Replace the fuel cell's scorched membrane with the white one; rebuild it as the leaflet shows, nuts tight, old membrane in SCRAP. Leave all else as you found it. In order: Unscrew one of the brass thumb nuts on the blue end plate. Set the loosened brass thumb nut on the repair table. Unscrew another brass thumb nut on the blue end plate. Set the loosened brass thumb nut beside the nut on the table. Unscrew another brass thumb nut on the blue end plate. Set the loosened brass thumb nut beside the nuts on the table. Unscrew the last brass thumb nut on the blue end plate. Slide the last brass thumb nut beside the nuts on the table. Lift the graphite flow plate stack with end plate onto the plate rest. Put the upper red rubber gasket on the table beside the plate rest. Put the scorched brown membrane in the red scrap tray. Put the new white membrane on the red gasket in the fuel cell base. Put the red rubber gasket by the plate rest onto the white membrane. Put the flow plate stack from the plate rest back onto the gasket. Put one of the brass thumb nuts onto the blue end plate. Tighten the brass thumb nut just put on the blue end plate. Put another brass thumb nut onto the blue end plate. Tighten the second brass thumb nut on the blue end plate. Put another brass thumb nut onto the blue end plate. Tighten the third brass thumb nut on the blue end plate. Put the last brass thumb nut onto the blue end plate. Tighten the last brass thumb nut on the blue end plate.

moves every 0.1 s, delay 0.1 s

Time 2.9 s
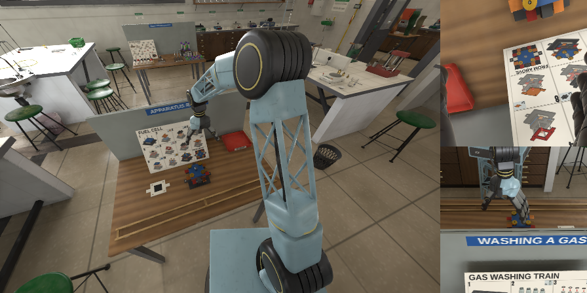C547 R475658414500600500400500497152t500408676i530590678m500590678r470590678e526527330

hold
Ri500503499r500503499
Ri500513494r500513494
Ri500520490r500520490
Ri500528482r500528482
Ri500522485r500522485
Ri500515489r500515489
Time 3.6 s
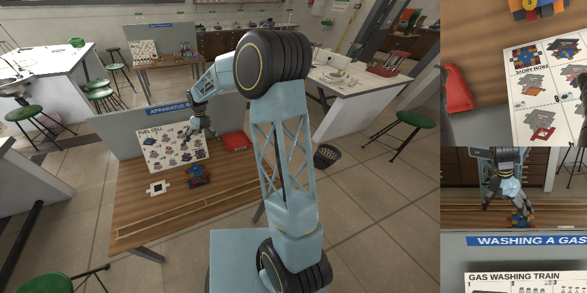C547 R475658414500600500400500497152t500407676i530613666m500590678r470613666e526527330

Ri500508494r500508494
hold
hold
R497498493500507500500t500504500m500497500
R491496482500517500500t500507500m500493500
R484495468500524500500t500510500m500490500
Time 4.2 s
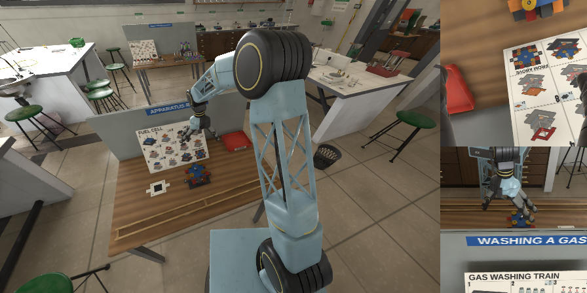C547 R474657413500600500400500501152t500408676i530623658m500590678r470623658e526527329

R479497458500526500500t500511500m500489500
R477499453500526500500t500510499m500490499
R476500452500525500500t500508499m500490499
R476501452499525500500t500507499m500490499
R476502452499525500500t500506500m500489500
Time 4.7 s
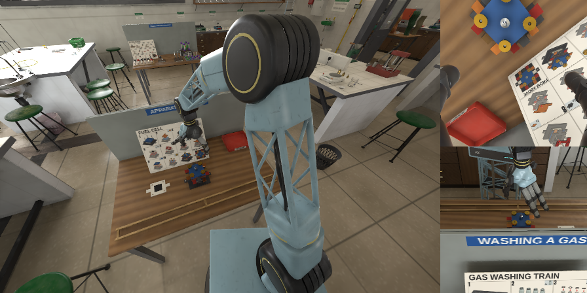C547 R464656392500600500411500546127t500423676i530623658m500573678r470623658e520520316

R478503456500525500500t500507500m500489500
R481504462500526500500t500507500m500488500
R485505471499526500500t500508500m500488500
R490505481499525501500t500509500m500488500
R495504489500518501500t500509500m500488500
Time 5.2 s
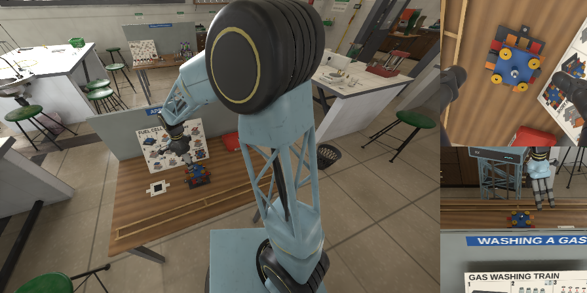C547 R453658372500600501439500579104t500431676i530623658m500558678r470623658e515517304

R499501496500509500500t500509500m500488500
R500500499t500509500m500488500
Rt500509500m500488500
R500500500t500509500m500488500
Rt500510500m500488500
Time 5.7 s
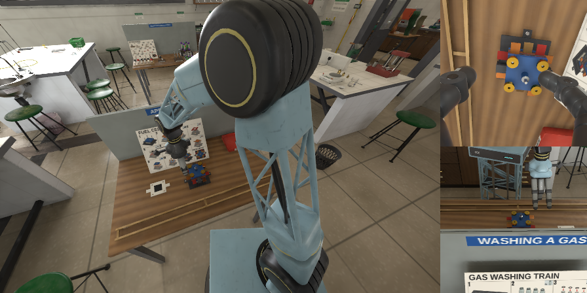C547 R452659368500600500458500591072t500444676i530623658m500539678r470623658e513517302

R502503501500501500500t500511500m500495500
R507510503500505500500t500512500m500496500
R512520505500509500500t500512500m500497500
R515532507500511500500t500512500
R515538507500511500500t500512500
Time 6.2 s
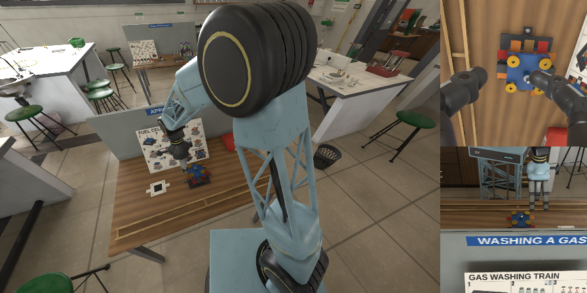C547 R453662369500600500462500593049t500457676i530623658m500529678r470623658e512518304

R511536505500510500500t500503499i500501499m500496499r500501499
R508529503500510501500t500512496i500499501m500479493r500499501
R504521502500510501500t500502500i500501498m500500501r500501498
R502513501501509500500t500502500m500500501
R501506500501505500500t500500502i500503497m500511504r500503497
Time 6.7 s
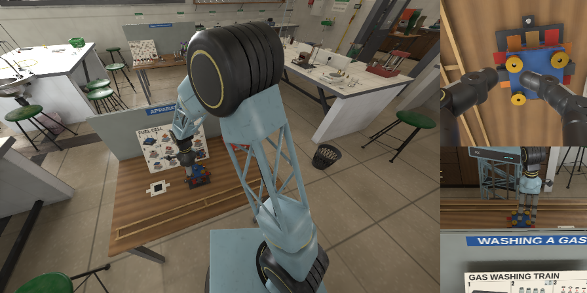C547 R459679371500600499481501598024t500470675i530623659m500517675r470623659e506523312

Rt500501501
hold
hold
R499508500i500505496r500505496
R500516500
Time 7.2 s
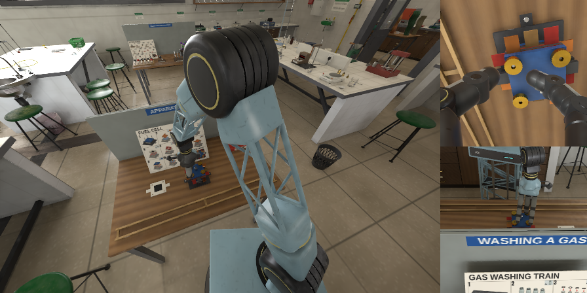C547 R459682372500600500488500599031t500471676i530622660m500526678r470622660e505524312

R500517500i500503497r500503497
R500511500
R501507500500500500500i500499500r500499500
R500504500
R500502500
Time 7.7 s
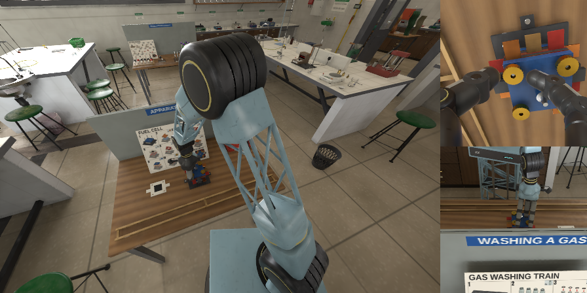C547 R459689372500600500487500599031t500471676i530625657m500526678r470625657e502527316

Ri500501500r500501500
Rt500504500m500496500
Rt500505500m500494500
Rt500505500
Rt500501500m500498499
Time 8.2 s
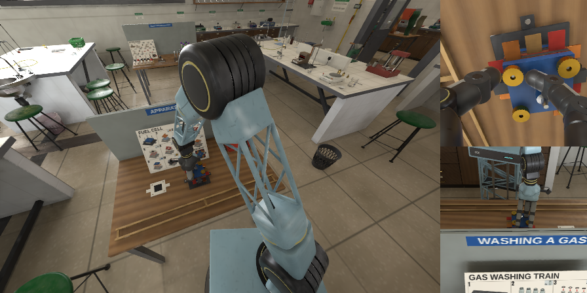C547 R459689372500600500487500599026t500474676i530626656m500523678r470626656e502527316

Rt500508497i500498502m500487495r500498502
Rt500516494i500494505m500475489r500494505
R500500500500489500500t500522491i500491508m500467485r500491508
R500499500500468500500i500492507m500468485r500492507
R500500500500453500500i500492506m500470486r500492506
R501500500500449500500t500518493i500492506m500472487r500492506
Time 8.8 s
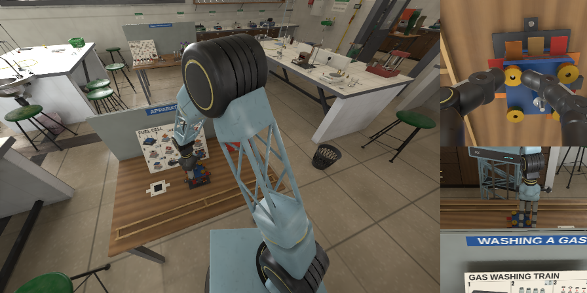C547 R459689372500600500467500594017t500478675i530618663m500518677r470618663e504527318

R501501500500448500500t500516494i500493505m500476490r500493505
R501501500500448500500t500513495m500479491
R501503500500448500500t500508498m500488496e514504515
R502505499500448500500t500502500
R502505500500449500500t500501500i500503498m500492497r500503498
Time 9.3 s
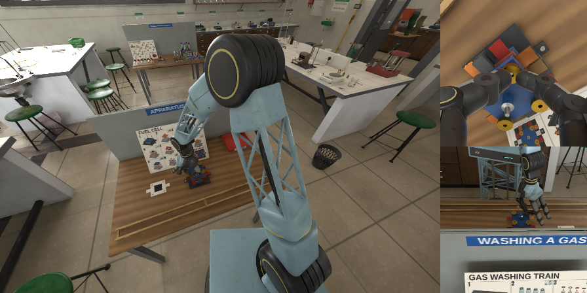C547 R459688372500600500404500527004t500486672i530607671m500513675r470606671e513528325

R502505501499449500500t500497501i500505496m500497499r500505496
R502505501499452500500t500490503i500513490m500507501r500513490
R502505502500470500500t500487504i500511491m500513503r500511491
R501505502500493500500t500485504i500511492m500514503r500511492
R501505500500521500500t500483505i500508494m500513503r500508494
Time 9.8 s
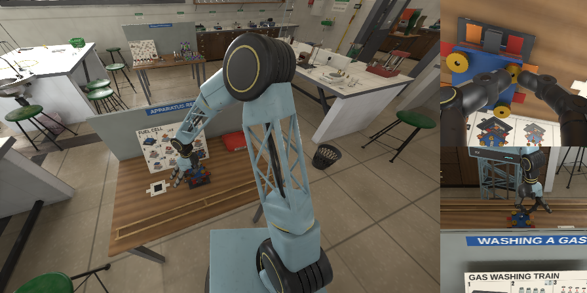C547 R459688372500600500415500447008t500485672i530611668m500517676r470611668e521530332

R500503500500542500500t500487503m500505501
R500499499500551500500t500496501i500505496m500501500r500505496
R500499500500552500500t500501500i500505495r500505495
R500500500500551500500t500503499i500505495m500498500r500505495
R500500500500551500500t500503499i500505496m500499500r500505496
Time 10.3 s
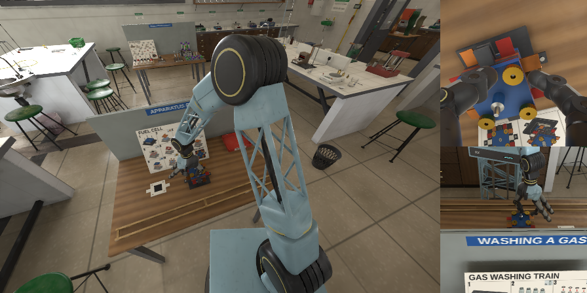C547 R459689372500600500401500513035t500469677i530620661m500527678r470620661e514528327

R500500500500552500500
R501500500500553500500m500499500
R500499499500553500500t500505500m500495500
R500499499500552500500t500505500m500494500
R500500500500537500500t500505500m500494500
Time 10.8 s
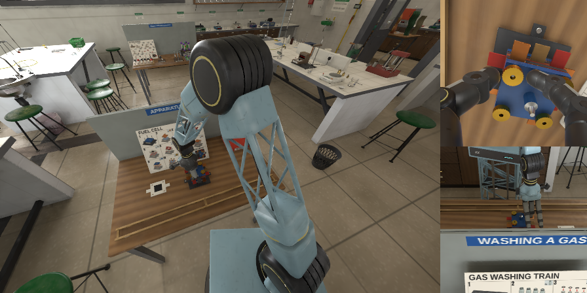C547 R459689372500600500455500590030t500472676i530623659m500525678r470622659e505528319

Rt500502499m500497499
R500500500500486500500t500510497i500499500m500484494r500500499
R500500500500461500500t500519493i500496503m500471487r500496503
R501500500501449500500t500523490i500493506m500466483r500493506
R501500500500446500500t500520491i500493505m500470485r500493506
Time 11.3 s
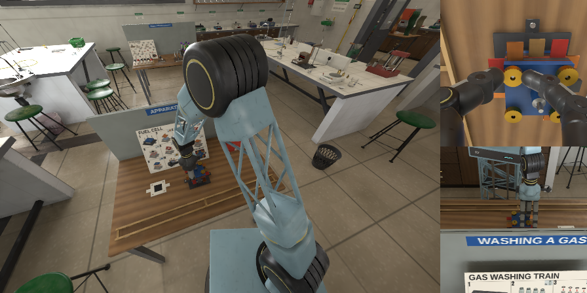C547 R459689372500600500462500592018t500477675i530619662m500519677r470619662e505528319

R501500500500446500500t500519492i500495504m500472487r500495504
R501500501500447500500t500517494i500495503m500474488r500495503
R501501500500448500500t500514495i500494504m500477490r500496503
R501505500500449500500t500507498i500496502m500485494r500498501
R502505500500449500500t500503499i500499500m500488495r500505497
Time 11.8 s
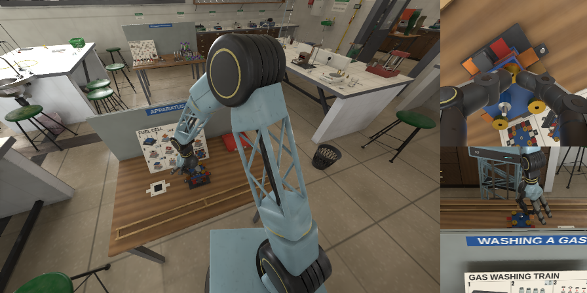C547 R459688372500600500402500519003t500486672i530609669m500512675r470607671e514528326

R502505500500449500500t500496501i500508494m500498499r500510493
R502505501499458500500t500489503i500515489m500509502
R502505502499479500500t500486504i500515488m500514503r500515488
R502505501500505500500t500483505i500511491m500515504e495501499
R501505500500530500500t500483505m500514503e485498490
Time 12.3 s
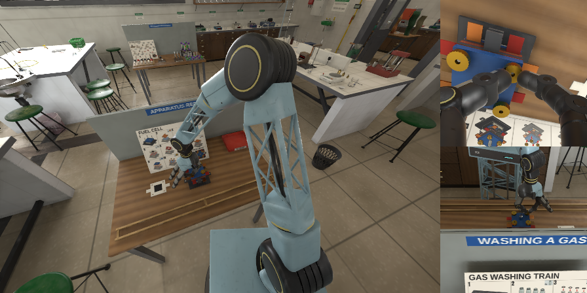C547 R459688372500600500416500446011t500483672i530619662m500517676r470616665e522530333

R499501499500546500500t500492502m500506501
R500499500500551500500t500499500m500501500r500504496
R500499500500552500500t500502499m500497499
R500499500500551500500t500503499
R500500500500551500500m500498500r500505496
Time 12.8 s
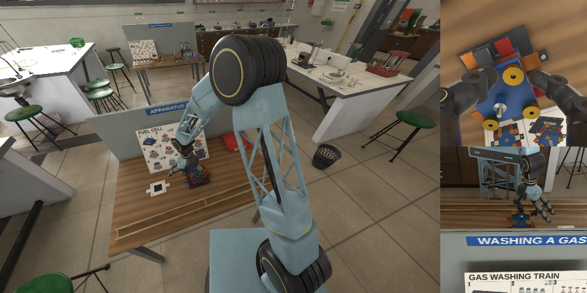C547 R459689372500600500402500520035t500470676i530625657m500528678r470622660e514528326

R500500500500552500500m500499500
R500500499500553500500t500502500m500499500r500503497
R500500499500554500500t500505500m500495500
R500500500500548500500
R500500500500528500500t500505500m500495500
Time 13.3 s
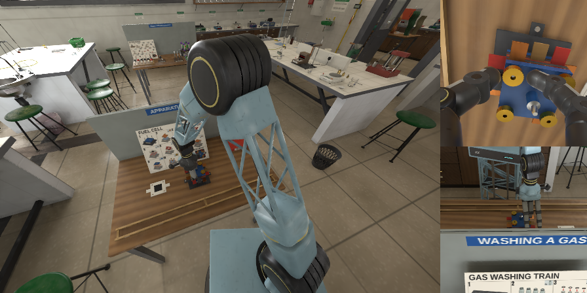C547 R459689372500600500463500593030t500473676i530625657m500526678r470625657e504527318

R500500500500504500500t500501500m500498500
R501500500500476500500t500511496i500497503m500484494r500496503
R500500500500455500500t500522490i500493506m500466483r500493506
R501499501501446500500t500529486m500458476r500493506
R501499500501445500500t500526488i500492506m500462479r500492506
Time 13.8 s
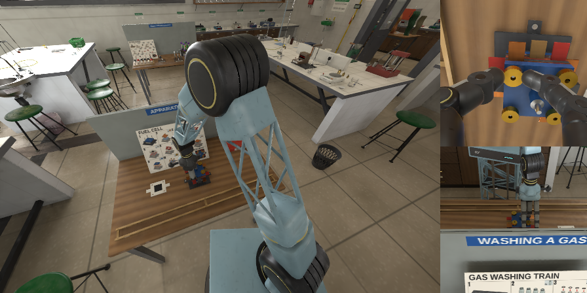C547 R459689372500600499455500589018t500477675i530622659m500519677r470622659e505528319

R500500500500447500500i500492506m500463480r500492506
R501504500499448500500t500518493i500492506m500471485r500492506
R502505500499449500500t500512495i500492505m500476488r500492505
R503505500500449500500t500511496i500493504m500479490r500493504
R502505501500449500500t500506498i500499500m500485494r500499500
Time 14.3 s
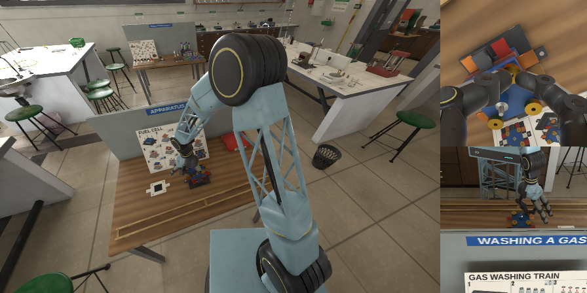C547 R459688372500600500401500511002t500486672i530611668m500512674r470610668e515528327

R502505501500450500500t500495502i500510493m500501500r500511493
R502505502500466500500t500487504i500514490m500512504r500514490
R502505502500488500500t500485504i500512491m500515504r500514490
R501505502499516500500t500482505i500509493m500516504r500509493
R500505501499539500500t500483504m500510502
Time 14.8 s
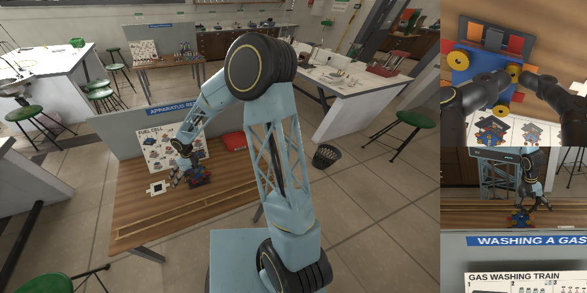C547 R459688372500600500416500446014t500482673i530619661m500519677r470619661e522530333

R499501499500550500500t500493501m500502500
R500499499500552500500t500499500i500501499
R501499500500551500500t500503500m500498500
R500500500500551500500
R500500499500551500500t500503500m500499500
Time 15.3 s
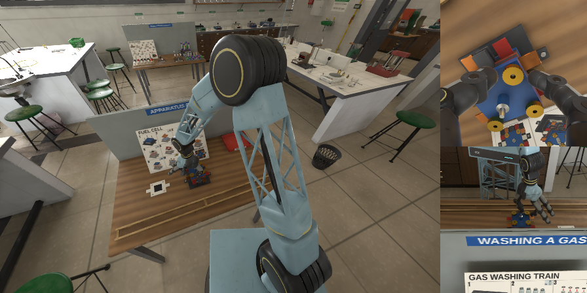C547 R459689372500600500404500528035t500469676i530624657m500527678r470625657e514528326

R500500500500552500500e479498482
R500500500500553500500t500504500m500496500
R499499499500554500500t500506500m500495500
R500499500500542500500t500506500m500495500
R501500500500520500500t500504499m500495499
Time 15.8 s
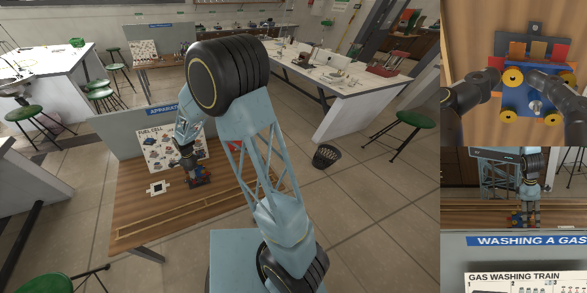C547 R459689372500600500470500595027t500474676i530624657m500524678r470625657e504527317

Rt500513495i500496504m500481493r500497503
Rt500521491i500493506m500469485r500493506
Rt500521491i500493506m500469485r500493506
R500500500500488500500t500520492i500492506m500471487r500492506
R501499500500468500500i500492506m500471487r500492506
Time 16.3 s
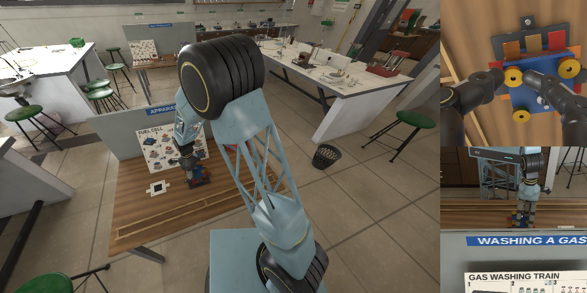C547 R459689372500600500488500599019t500478675i530619662m500520677r470619662e502527316

R501499500500453500500t500520492i500492506m500470486r500492506
R501500500501448500500i500492505r500492505
R501500501501448500500i500492505r500492505
R501499501500448500500i500492505r500493504
R500500501500448500500i500492505r500492504
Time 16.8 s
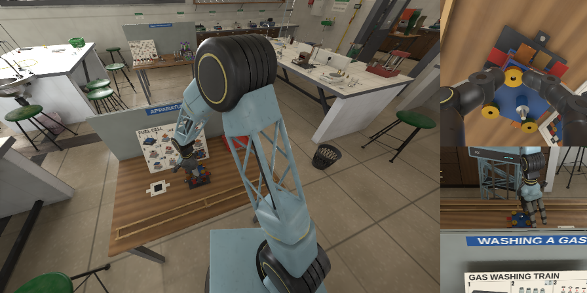C547 R459689372500600500421500561019t500478675i530607670m500520677r470607670e509528322

R500500501500448500500i500492504
R500500501500448500500t500514495i500497501m500479492r500497502
R500500502500448500500t500504499i500503498m500494498r500503499
R500500502500452501500t500499500i500506497m500501500r500505498
R500500502500470501500
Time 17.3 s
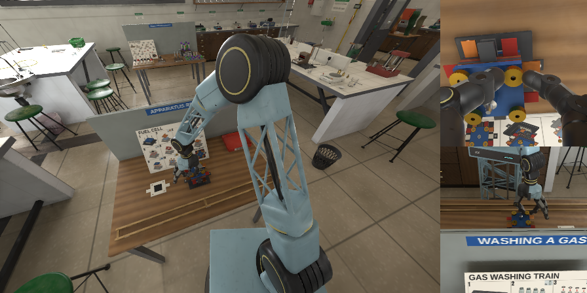C547 R459689371501600500405500470020t500477675i530600674m500520678r470602674e519529331

R499500501500494500500t500499500
R499500500500521500500m500499500
R500500500500541500500t500497500m500501500
R500500499500550500500t500497499
R500500499500552500500
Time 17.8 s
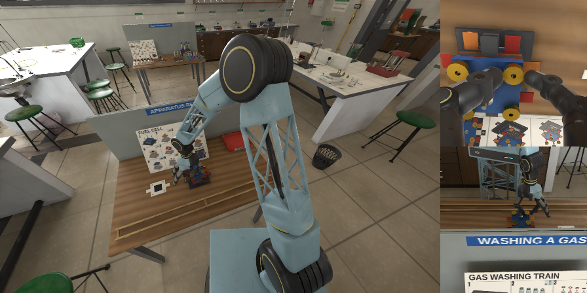C547 R459689372500600500403500474024t500475676i530604672m500522678r470605672e519529330

R500500500500551500500t500498500i500509494m500502500r500508494
R500500500500551500500i500514490m500502500r500511492
R500500500500552500500i500515489r500515489
R500499499500553500500i500514489m500499500r500514489
R500499500500553500500t500503500m500495500
